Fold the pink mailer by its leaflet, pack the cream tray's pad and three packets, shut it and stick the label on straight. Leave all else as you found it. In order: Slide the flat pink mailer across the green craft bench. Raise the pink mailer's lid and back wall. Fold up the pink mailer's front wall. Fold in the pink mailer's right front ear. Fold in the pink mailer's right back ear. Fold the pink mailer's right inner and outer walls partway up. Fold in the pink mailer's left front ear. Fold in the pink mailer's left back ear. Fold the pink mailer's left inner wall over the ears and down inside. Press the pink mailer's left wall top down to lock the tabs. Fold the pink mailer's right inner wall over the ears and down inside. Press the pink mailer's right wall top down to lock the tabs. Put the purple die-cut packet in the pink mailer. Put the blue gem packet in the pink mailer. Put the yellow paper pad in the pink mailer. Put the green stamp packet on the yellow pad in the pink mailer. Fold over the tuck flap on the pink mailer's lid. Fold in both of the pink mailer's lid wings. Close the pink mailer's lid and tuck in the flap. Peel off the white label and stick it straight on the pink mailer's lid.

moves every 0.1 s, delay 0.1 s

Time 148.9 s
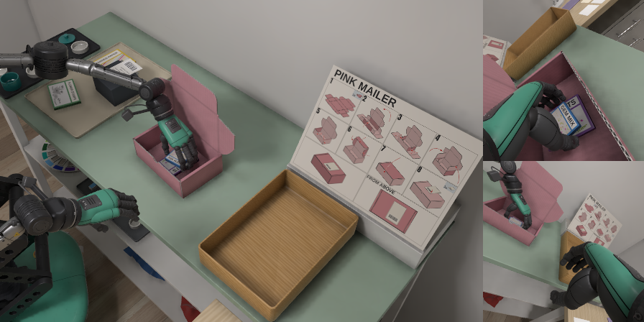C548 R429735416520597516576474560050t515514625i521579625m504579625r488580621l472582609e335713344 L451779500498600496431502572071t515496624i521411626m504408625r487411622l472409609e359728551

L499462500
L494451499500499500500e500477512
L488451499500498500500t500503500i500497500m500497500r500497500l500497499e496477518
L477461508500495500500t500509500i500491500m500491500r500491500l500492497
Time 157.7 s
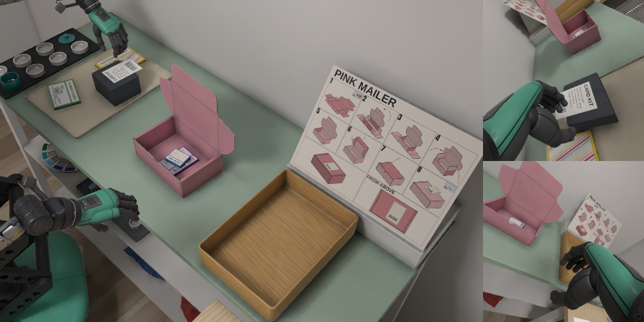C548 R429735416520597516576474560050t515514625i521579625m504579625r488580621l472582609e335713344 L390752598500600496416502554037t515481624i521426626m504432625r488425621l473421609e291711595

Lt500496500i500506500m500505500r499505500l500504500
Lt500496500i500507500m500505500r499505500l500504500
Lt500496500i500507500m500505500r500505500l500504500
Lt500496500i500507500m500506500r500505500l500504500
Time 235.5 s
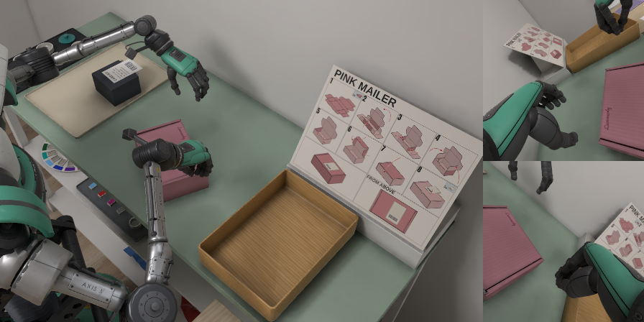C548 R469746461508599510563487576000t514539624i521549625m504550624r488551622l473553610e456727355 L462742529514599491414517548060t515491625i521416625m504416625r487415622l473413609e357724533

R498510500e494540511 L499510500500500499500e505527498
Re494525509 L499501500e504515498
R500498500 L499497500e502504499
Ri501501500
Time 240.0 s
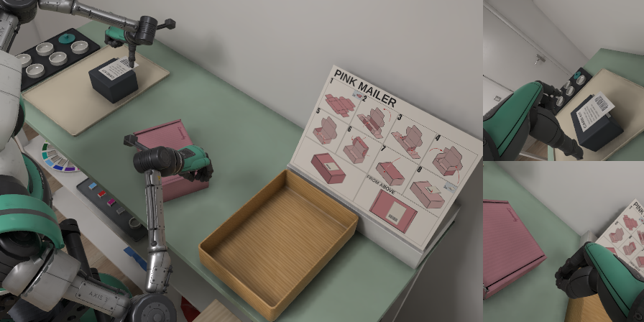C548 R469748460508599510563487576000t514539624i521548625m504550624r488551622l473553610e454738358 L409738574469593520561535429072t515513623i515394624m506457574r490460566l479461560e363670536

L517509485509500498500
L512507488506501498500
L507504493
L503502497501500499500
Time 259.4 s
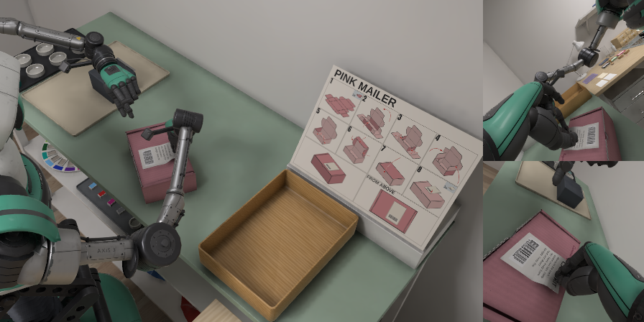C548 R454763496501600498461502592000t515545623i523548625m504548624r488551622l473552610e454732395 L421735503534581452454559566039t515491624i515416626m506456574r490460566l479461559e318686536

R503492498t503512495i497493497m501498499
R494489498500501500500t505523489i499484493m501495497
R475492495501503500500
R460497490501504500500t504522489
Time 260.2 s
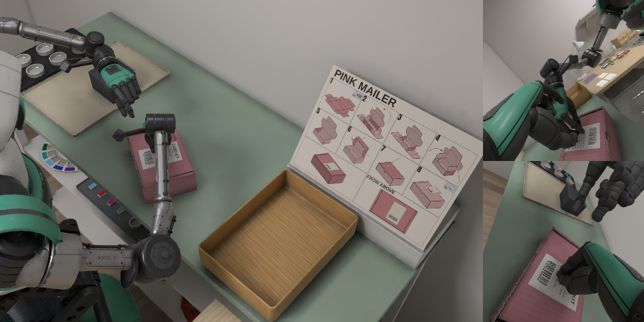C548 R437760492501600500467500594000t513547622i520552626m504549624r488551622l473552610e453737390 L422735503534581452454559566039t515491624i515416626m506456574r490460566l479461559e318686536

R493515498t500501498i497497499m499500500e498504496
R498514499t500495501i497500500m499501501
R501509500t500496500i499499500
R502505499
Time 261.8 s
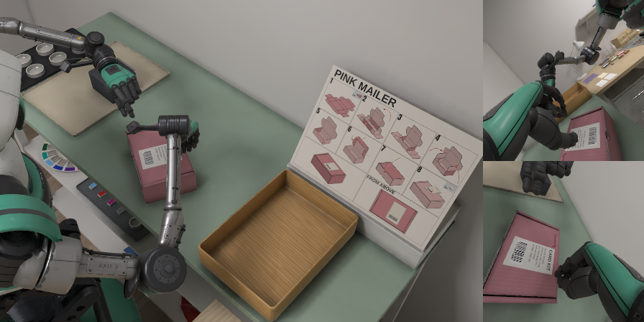C548 R457750484500600500500500600000t513542622i523550626m503550626r488551622l473552610e457733381 L422735503534581452454559566039t515491624i515416626m506456574r490460566l479461559e318686536

R493492483502506499500t500495501i501507502m500505501r499506501l498506501 L491498512502493502500t500508500i499492500
R484483463505514498500t500480503i501520503m499515502r499515501l497519502 L481495528504483505500t500510500i500490500
R477477449507519498500t500470502i501533502m500532502r500526501l499529500 L473491539506476507500
R475475445508520499500t500471500i500528499m501525500r501527499 L471490540507475507500
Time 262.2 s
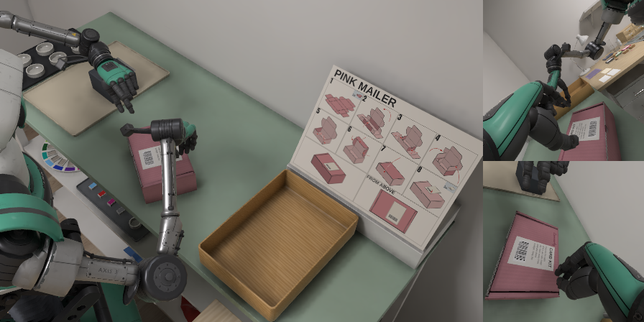C548 R454746475502600505512495599014t514531624i524561628m503559627r487561623l470564611e457735369 L417734511537584460442555560051t515499624i515408626m506456574r490460566l479461559e313670528

R476475446508520499500t500482499i498519497m501515498r501518499l501515498 L472491541507475507500
R477477449507520499500t501492499i498504497m501508498r500510499l501508499 L474493540506476507500
R484484465504514499500i498503498l501505499 L482496529504483505500
R493493485t501500500 L492498512
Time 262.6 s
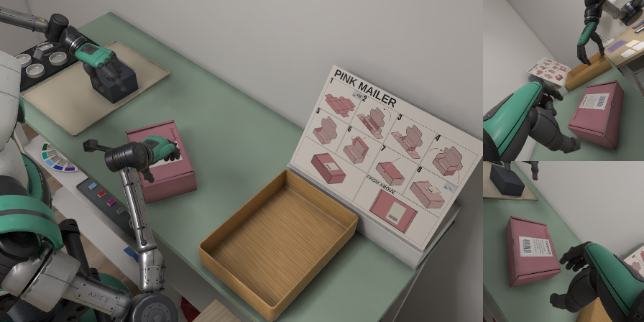C548 R445736454507598516539483591059t514509624i522583626m504582626r488584622l472585610e454736353 L406731528539590481419544540055t515501624i515406626m506456574r490460566l479461559e305657515

hold
hold
R501500500500500500500
L500500499500500500500
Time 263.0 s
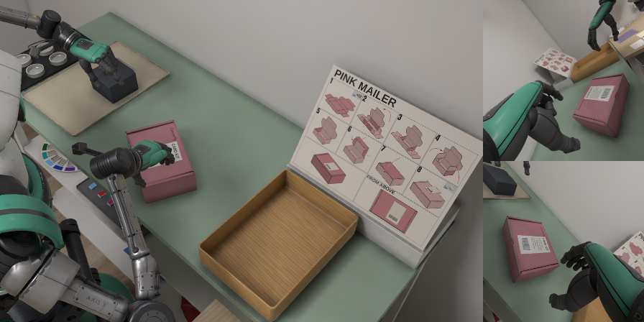C548 R444735453507599516541483590061t515509624i521584626m504584625r487585622l472587609e454736353 L405730529539590482418543538055t515501624i515406626m506456574r490460566l479461559e305657515

hold
hold
hold
hold
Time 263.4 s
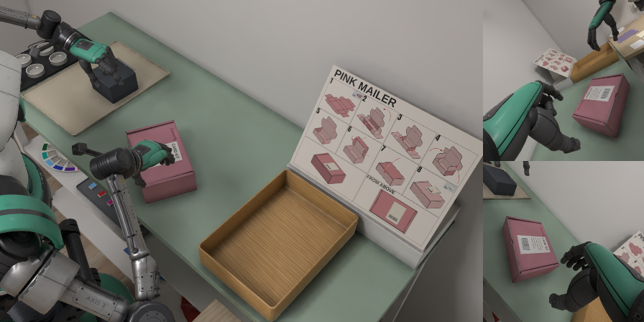C548 R444735452507598516541482590061t515509624i521584626m504584625r487585622l472587609e454736353 L405731529539590482418543538055t515501624i515406626m506456574r490460566l479461559e305657515

hold
L499499500
hold
hold
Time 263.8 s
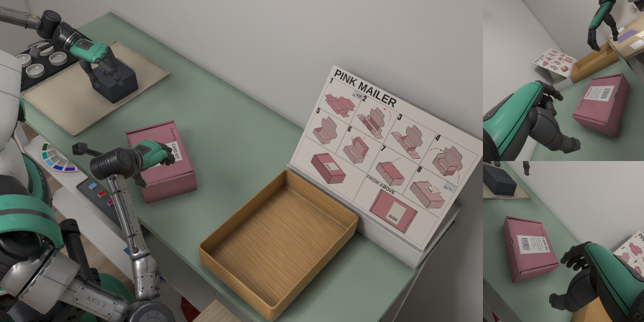C548 R444735452507598516541482590061t515509624i521584626m504584625r487585622l472587609e454736353 L405730529539590482418543538055t515501624i515406626m506456574r490460566l479461559e305656514

hold
hold
hold
hold
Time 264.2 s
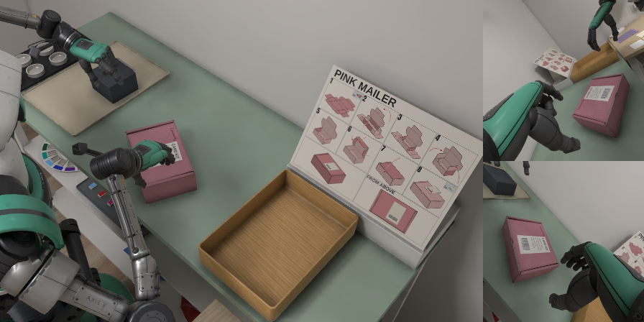C548 R444735452507598516541482590061t515509624i521584626m504584625r487585622l472587609e454736353 L405730529539590482418543538055t515501624i515406626m506456574r490460566l479461559e305656514

done
